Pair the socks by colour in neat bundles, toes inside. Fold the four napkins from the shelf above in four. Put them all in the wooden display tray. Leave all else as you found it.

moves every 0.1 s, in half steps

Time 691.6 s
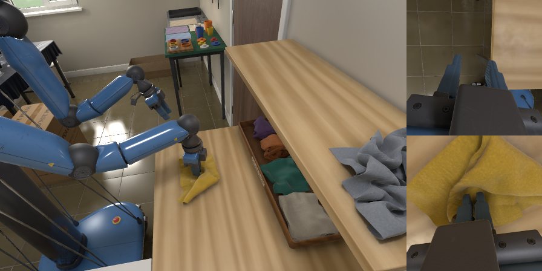C541 R479667388503600500476500403009e407605351 L445648461542591499497500400040e351623435

hold
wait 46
R501494504
R505484509
R506478511
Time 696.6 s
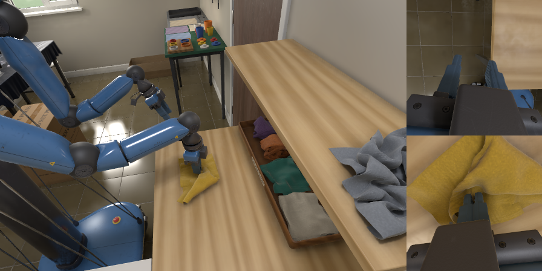C541 R480665390502600500476500403004e408604352 L446648461542591499497500400040e351623435

R506476513500500500495
R506474513
R504476511
R503484507
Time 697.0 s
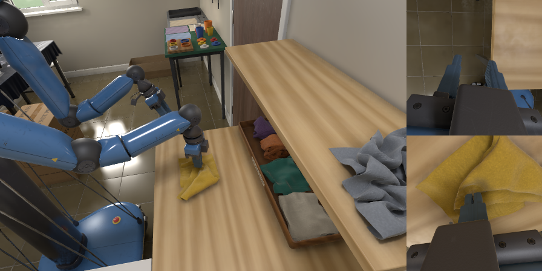C541 R481660392503600500476500403002e409602354 L446648461542591499497500400040e351623435

hold
hold
hold
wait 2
R505496507500514500500
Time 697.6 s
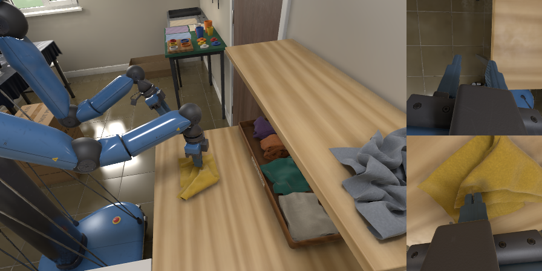C541 R481660392502600500474500403002e410602354 L446648461542591499497500400040e351623435

R510494514500528500500
R512492518502534500500
R512492518502534498500
R512492518502534498500
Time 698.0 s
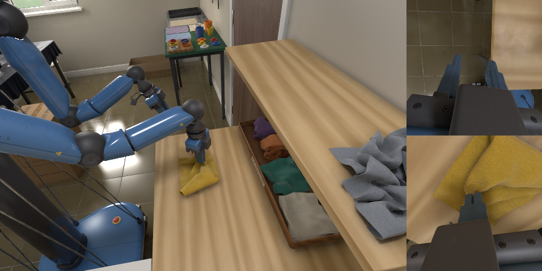C541 R484658396503600500451501413002e412599356 L446648461542591499497500400040e351623435

R512492518502534500500
R512492516502534500500
R512492516502532498500
R512498516502532498500
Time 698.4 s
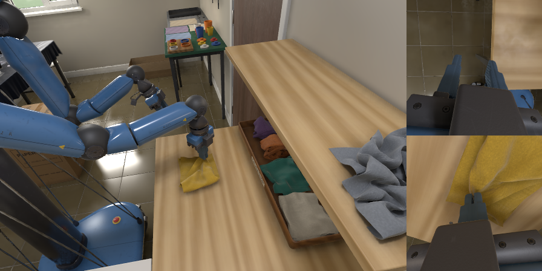C541 R487657400503600501430503429002e415595359 L446648461542591499497500400040e351623435

R512502516503532496500
R512502518503532496500
R512504518503530496500
R512504516503530496500
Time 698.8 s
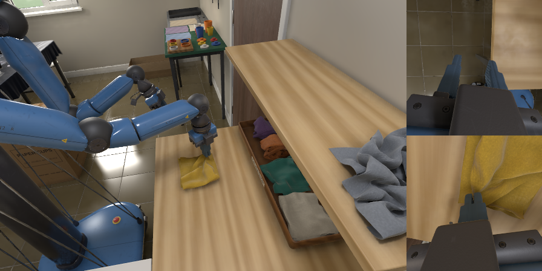C541 R489658404506600501415506448002e418591362 L446648461542591499497500400040e351623435

R512504516503532496500
R514502516503532496500
R512504516503530496500
R510508514502524498500
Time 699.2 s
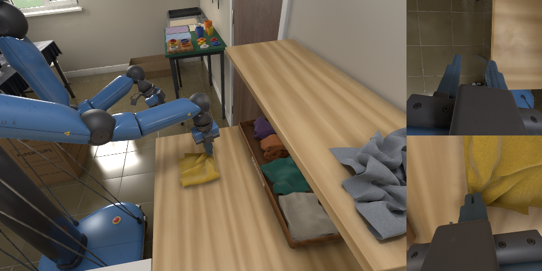C541 R492659407509600501405509469002e420587364 L446648461542591499497500400040e351623435

R509514509502518498500
R509514507503516496500
R507514507502514498500
R503506505502508498500
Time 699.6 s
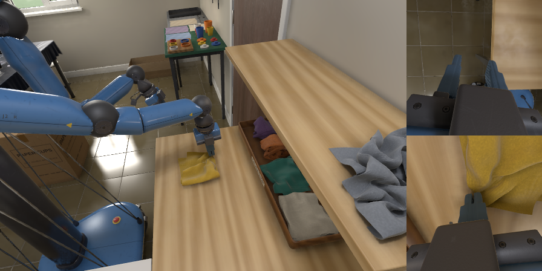C541 R494662409510599502403510480002e423582367 L446648461542591499497500400040e351623435

hold
hold
R500500500
hold
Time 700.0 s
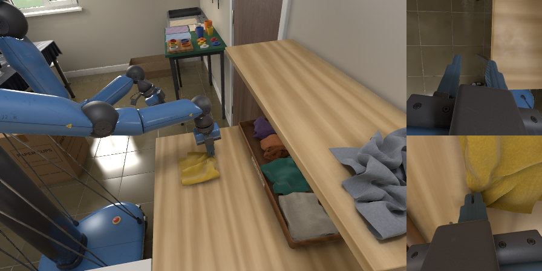C541 R494662409510599502403511480002e423582367 L446648461542591499497500400040e351623435

hold
R495508495
R493514493501500496510
R499510496501502496508
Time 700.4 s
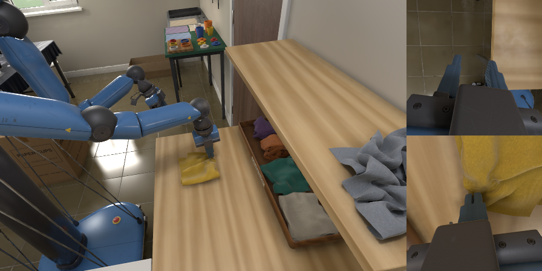C541 R493664408512599502403512480002e421585365 L446648461542591499497500400040e351623435

R506502501500502498518
R510498501
R510496501
R506482501
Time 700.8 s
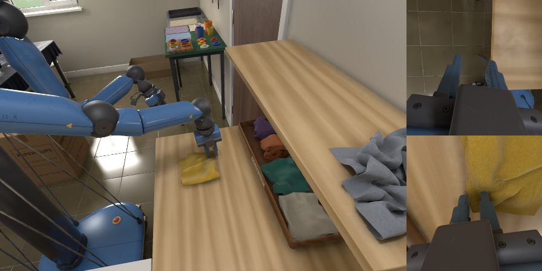C541 R495663409512599502403512481020e423582366 L446648461542591499497500400040e351623435

R500468500
R496462499500500498500
R492464501500500498494
R473480506500500502500
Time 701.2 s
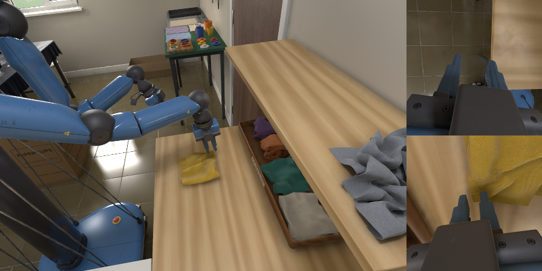C541 R494656409513599503403514481020e419587365 L446648461542591499497500400040e351623435

R456494512499498506489
R449502515497498510500
R449502515497500510481
R447502517499502510500
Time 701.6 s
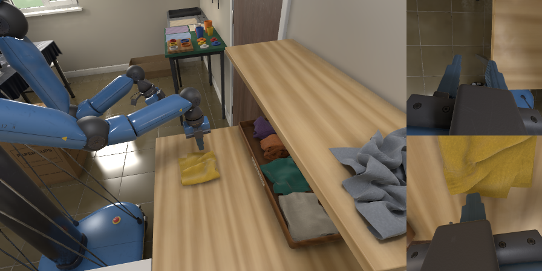C541 R482656412507600501402507480000e414592365 L446648461542591499497500400040e351623435

R447504515499500510500
R458512510499500508500
R469522506
R475526504499500504500
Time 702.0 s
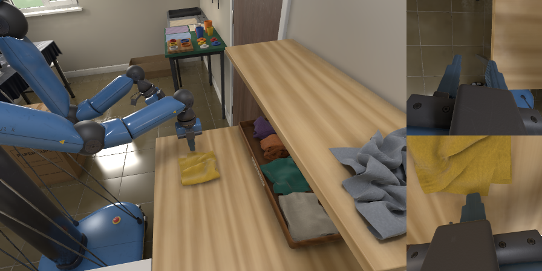C541 R474659414502600500402502481000e410596365 L446648461542591499497500400040e351623435

R475526502499500506500
R484516502
hold
hold
hold
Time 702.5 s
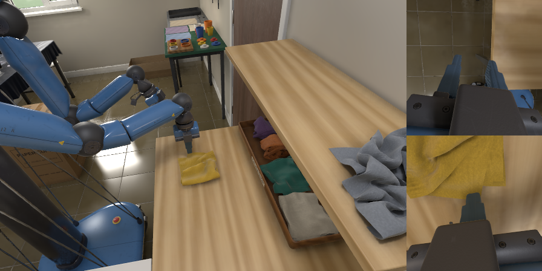C541 R471662415500600500402500481000e408597365 L446648461542591499497500400040e351623435

R503506496492500497500
R503514492484500496500
R503516492480500497500
R503514492480500497500
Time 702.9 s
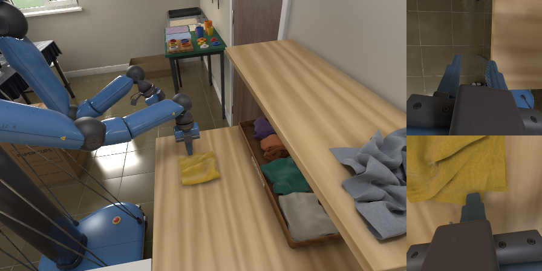C541 R472665413502599490402500481000e410594369 L446648461542591499497500400040e351623435

R503510496488500496500
R500510498
R498508498
R498506498
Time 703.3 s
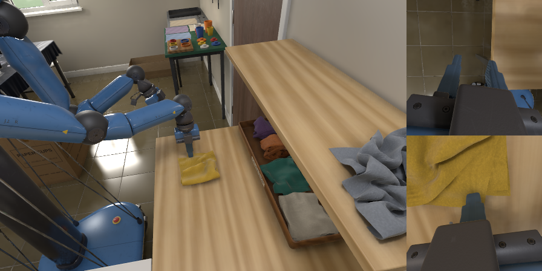C541 R472667413503599485402500481000e411591371 L446648461542591499497500400040e351623435

R494504497
R488504496
R485504494
R485504494
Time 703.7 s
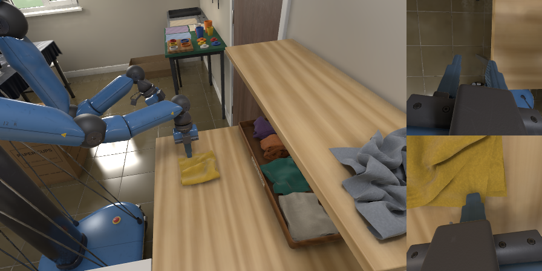C541 R471667412503599485402501481000e409594369 L446648461542591499497500400040e351623435

R485504494
R485504494
R483504493
R483504493
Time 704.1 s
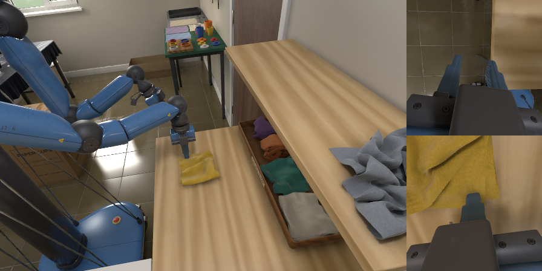C541 R467667411504599485402501481000e406598368 L445648461542591499497500400040e351623435

R485504494
R485504494
R485504494
R485502494
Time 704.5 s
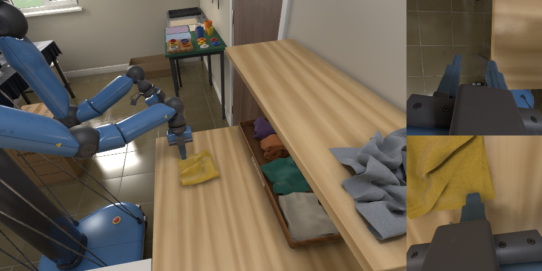C541 R464667410504599485402501481000e403600366 L445648461542591499497500400040e351623435

R489486494
R497468495500500502511
R508464485
R514470470500500500523
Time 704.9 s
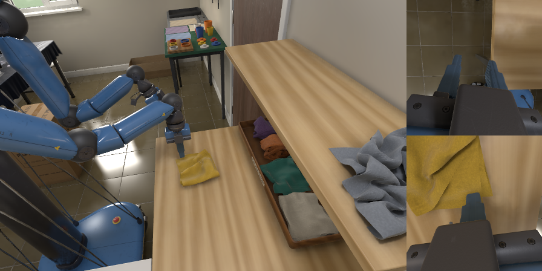C541 R464662408503599485402500481000e402602364 L446648461542591499497500400040e351623435

R518474462
R520474462500500500534
R519474464
R517476466
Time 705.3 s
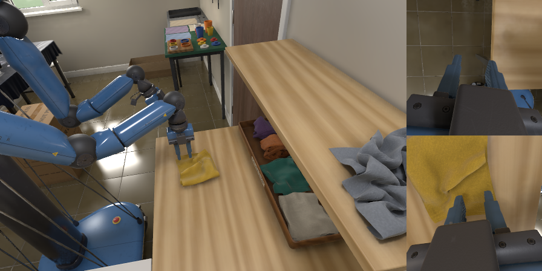C541 R468656400503599486402500481034e403604360 L446648461542591499497500400040e351623435

R509484479
hold
hold
R500500500
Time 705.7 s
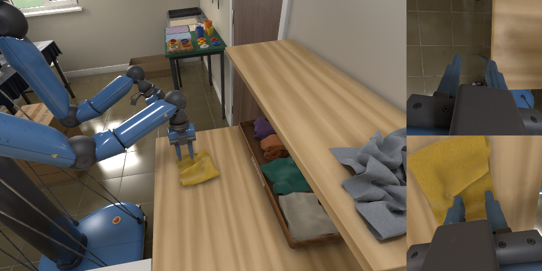C541 R469654397503599485402500481034e403604359 L446648461542591499497500400040e351623435

R500500500500498500500
R502504500502486502500
R502508502505474505500
R502508502507468505500
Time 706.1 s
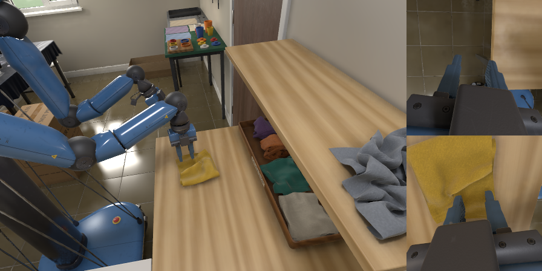C541 R470655398502599488405498468034e403604358 L446648461542591499497500400040e351623435

R504508501508468503500
R504508501508468503500
R502510502507468505500
R502510502507468505500
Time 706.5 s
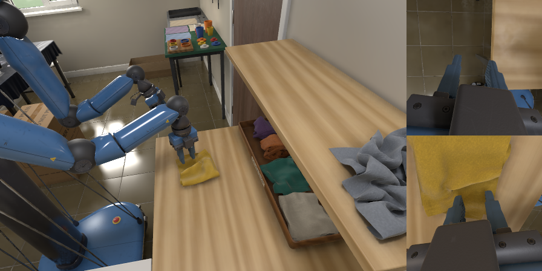C541 R470658398501600494417498445034e403605357 L446648461542591499497500400040e351623435

R502508500509468505500
R502508500507468505500
R502508500507468505497
R502508500507468505500
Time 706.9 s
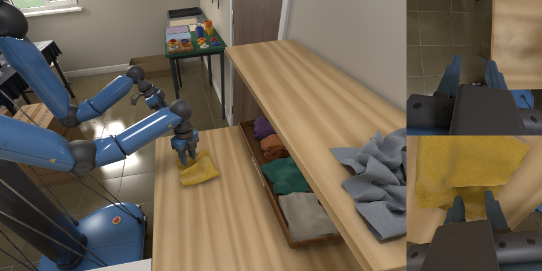C541 R471660398498600500433499426032e404605355 L446648461542591499497500400040e351623435

R502508502508472503500
R500504502504484503500
R498502500502494502500
hold
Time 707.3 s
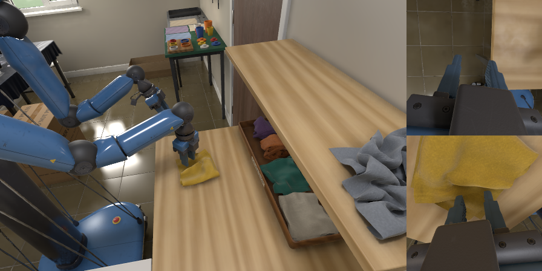C541 R471661398496600503442500419031e405604355 L446648461542591499497500400040e351623435

hold
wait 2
R498510502
R493520505
R491524507
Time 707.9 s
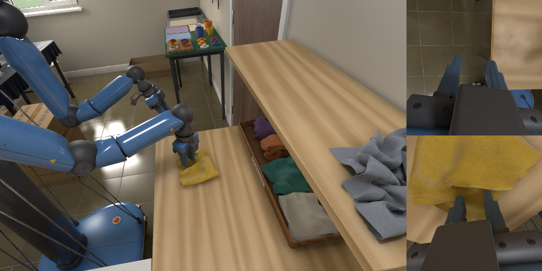C541 R470663399496600503442500419031e405605355 L446648461542591499497500400040e351623435

R493522505
R500514502
R505506497
R507502493
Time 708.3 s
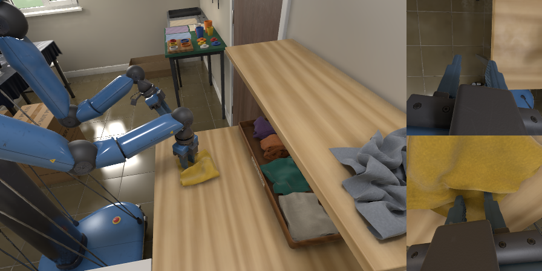C541 R470666399496600503442500419031e405605355 L446648461542591499497500400040e351623435

R507500495
R505502497
R502504498
R500506500
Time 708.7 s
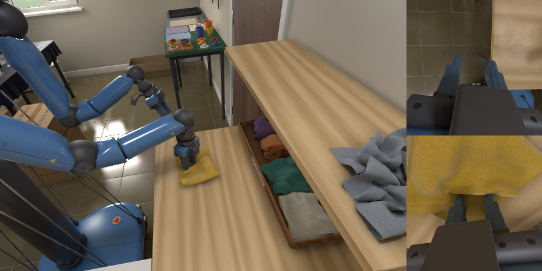C541 R471667398496600503442500419031e405604355 L446648461542591499497500400040e351623435

R500506500500500500496
R500504500
R502504502500500500490
hold
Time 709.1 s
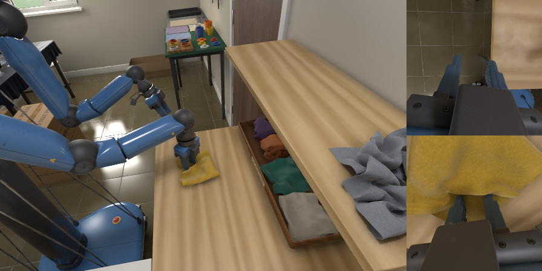C541 R471667399496600503442500419031e406604355 L445648461542591499497500400040e351623435

R502504502500500500490
R502504502500500500495
R502504502500500500490
R501504504
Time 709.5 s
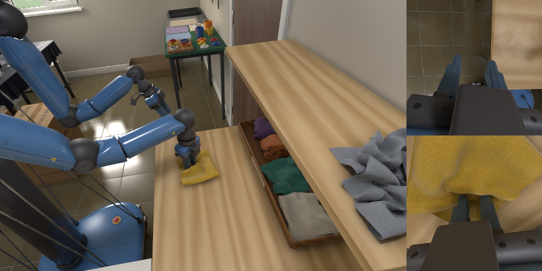C541 R472667399496600503441500419021e406604355 L445648461542591499497500400040e351623435

hold
R500504502
hold
R500504500500500500494
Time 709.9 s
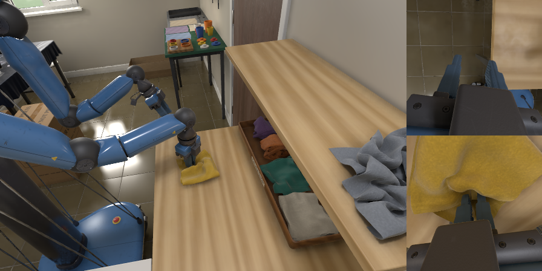C541 R472667400497600503441500419011e406603356 L445648461542591499497500400040e351623435

R500504500500500500494
hold
hold
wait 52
R493496503498504500500
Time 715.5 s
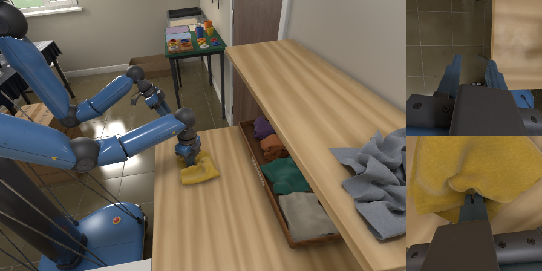C541 R472667400497600503442500419002e407603356 L445648461542591499497500400040e351623435

R489490506498508498500
R489484508498508498500
R489482508498508498500
R489480508498510498500
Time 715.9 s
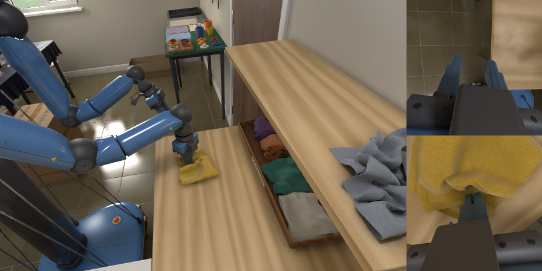C541 R470664401499600501437500423002e404605356 L446648461542591499497500400040e351623435

R489484506498510498500
R493490505
hold
hold
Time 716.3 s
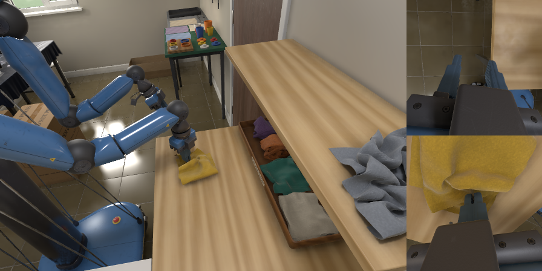C541 R469662403500600501433500426002e403605357 L446648461542591499497500400040e351623435

hold
R505504495500496502500
R511510492502492502500
R514512490502492502500
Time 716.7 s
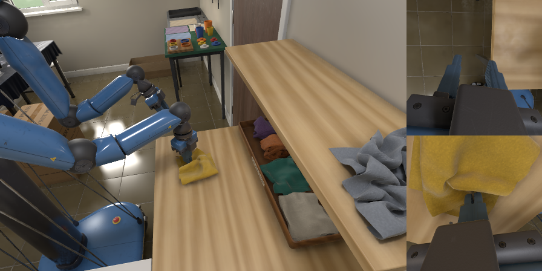C541 R470664401498600501436500423002e404605356 L446648461542591499497500400040e351623435

R514512490502492502500
R513510492504490503500
R511510492504490503500
R505512495
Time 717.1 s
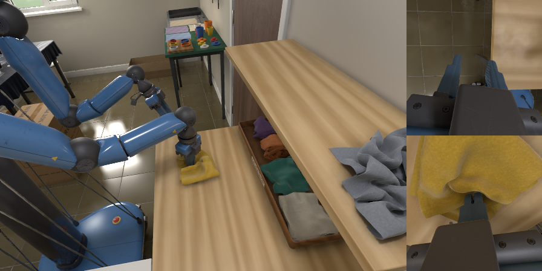C541 R473666399496600503441500419002e407603356 L446648461542591499497500400040e351623435

R502510498500500500506
R498506498
R497502495500500500510
R495500493
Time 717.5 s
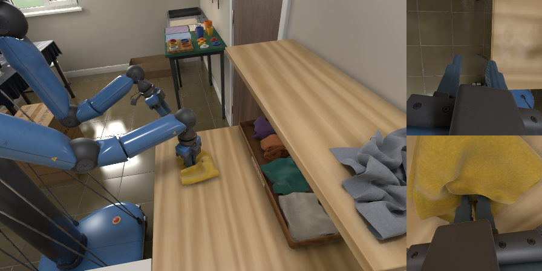C541 R472667399496600503441500419012e407603355 L446648461542591499497500400040e351623435

R495500493500500500507
R495502493
R495500493500500500506
R495500493
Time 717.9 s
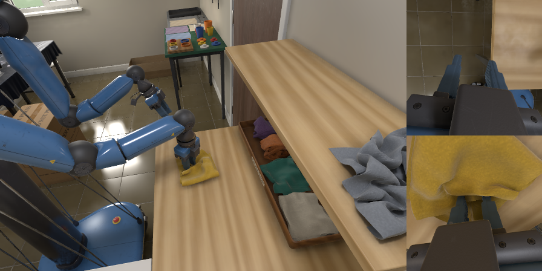C541 R471667397496600503441500419025e405605354 L446648461542591499497500400040e351623435

R495500493500500500507
R495500495
R495500495
R494490499
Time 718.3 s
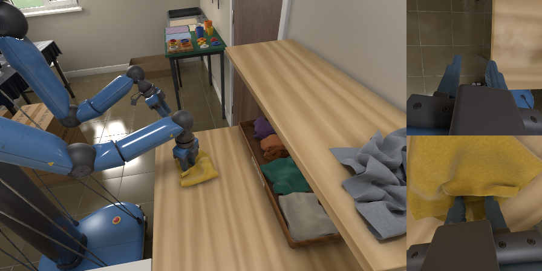C541 R470667396496600503441500419032e404606353 L446648461542591499497500400040e351623435

R493480503
R493474505
R493476505
R495486503
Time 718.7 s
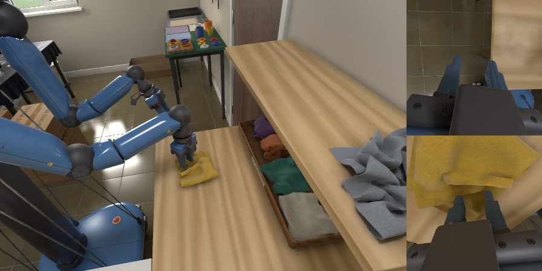C541 R469662397497600503441501419032e403606353 L446648461542591499497500400040e351623435

hold
hold
R500506498497500495500
R503512496493500491500
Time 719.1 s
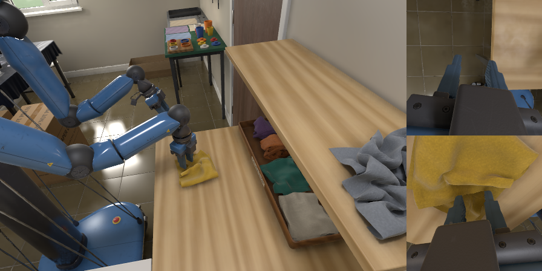C541 R469663397499600501441500419032e402607353 L446648461542591499497500400040e351623435

R503514496491500491500
R503514496493500491500
R507510493
R512506490498500498500
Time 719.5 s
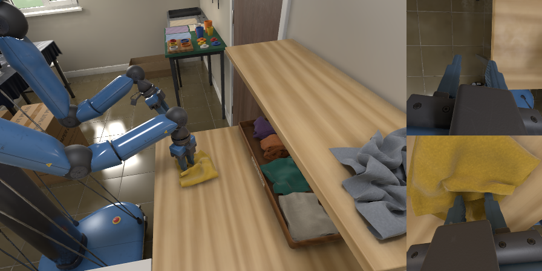C541 R470665396504600498441500419032e401608354 L445648461542591499497500400040e351623435

R514502490
R514502490
R509504493
R502506498
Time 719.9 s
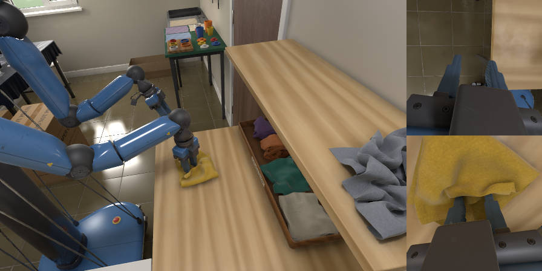C541 R473666394504600497441500419032e402607353 L446648461542591499497500400040e351623435

R498506500
R498504500500500500495
R500502502
R502502502500500500490
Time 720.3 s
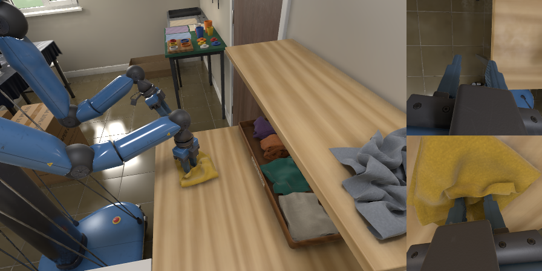C541 R473667394504600497441500419023e402607354 L446648461542591499497500400040e351623435

hold
R500500500500500500494
R502500502
R502502502500500500496
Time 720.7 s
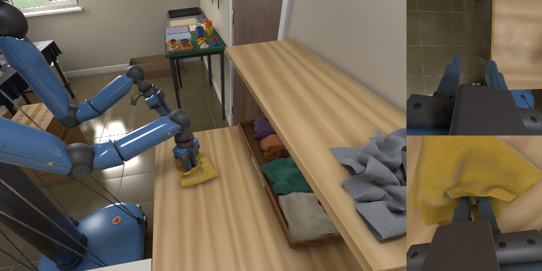C541 R473667395504600497441500419012e403606354 L446648461542591499497500400040e351623435

hold
R502500502500500500497
R502500502500500500494
R500500500500500500495
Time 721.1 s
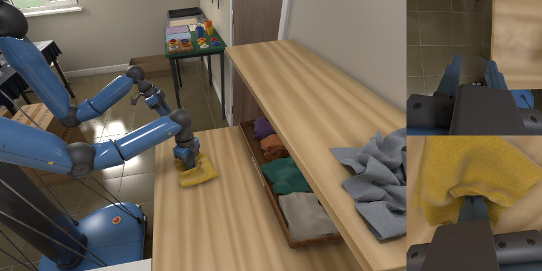C541 R473667395504600497441500419002e403606354 L446648461542591499497500400040e351623435

R500500500
hold
hold
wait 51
R496494501
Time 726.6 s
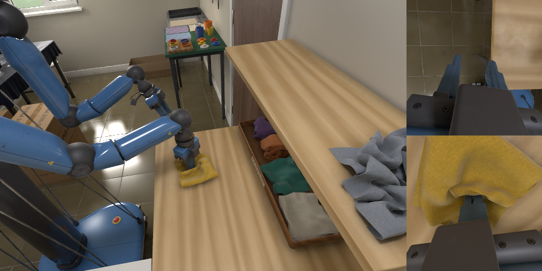C541 R473667395504600497441500419002e403606354 L446648461542591499497500400040e351623435

R493486505
R493482507
R491482505
hold
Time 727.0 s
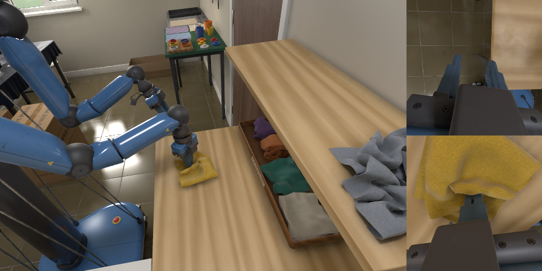C541 R471664396504600497441500419002e402607354 L446648461542591499497500400040e351623435

R498496500
hold
hold
R502508498
R505514497
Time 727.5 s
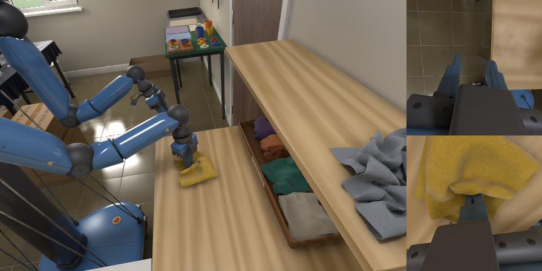C541 R472664396504600497441500419002e402607354 L446648461542591499497500400040e351623435

R505514497
R504514499
R502512498
R500508498500500500506
